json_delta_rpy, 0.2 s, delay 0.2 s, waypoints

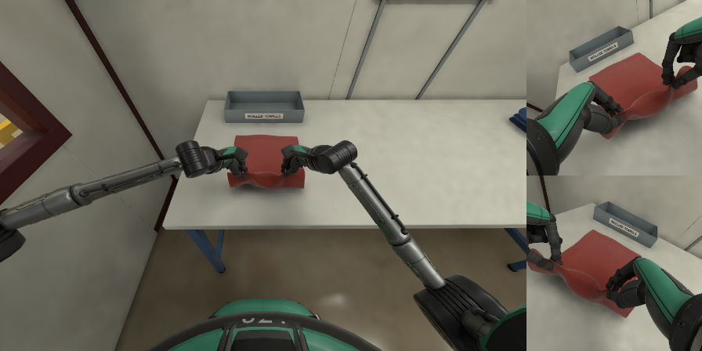R 508 -76 887, 4 31 -95, 99 8 7, 0, tips 15 36 125, 24 52 126, 6 51 127, -10 43 56, -22 42 51. L 505 66 883, 4 -31 -95, -99 9 -7, 1, tips 17 -34 125, 26 -49 125, 5 -51 127, -11 -43 56, -22 -42 51. Base. Head 0 46. Camera 114 0 1340, 64 0 -77, 0 -100 0

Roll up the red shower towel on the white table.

{"right": {"position": {"x": -30.3, "y": -1.5, "z": -8.1}, "rotation": {"roll": -0.8, "pitch": -5.4, "yaw": 0.7}, "thumb": {"thumb_x": 6.2, "thumb_y": 44.2, "thumb_z": -25.6}, "index": {"index_x": -5.5, "index_y": -21.9, "index_z": -11.1}, "middle": {"middle_x": -2.0, "middle_y": -22.9, "middle_z": -15.0}, "ring": {"ring_x": -0.1, "ring_y": 0.3, "ring_z": -0.3}, "little": {"little_x": 0.5, "little_y": -0.2, "little_z": 0.3}}, "left": {"position": {"x": -26.9, "y": 3.3, "z": -5.6}, "rotation": {"roll": 0.5, "pitch": -5.5, "yaw": -0.8}, "grip": 0.00, "thumb": {"thumb_x": 1.3, "thumb_y": -26.7, "thumb_z": -10.2}, "index": {"index_x": -5.3, "index_y": 11.6, "index_z": -4.8}, "middle": {"middle_x": 0.4, "middle_y": 14.0, "middle_z": -7.9}, "ring": {"ring_x": -0.2, "ring_y": -0.3, "ring_z": -0.2}, "little": {"little_x": 0.4, "little_y": 0.0, "little_z": 0.0}}, "base": {"forward": 0.4, "left": 0.0, "turn_left": 0.0}, "head": {"pan": 0.6, "tilt": -0.1}}
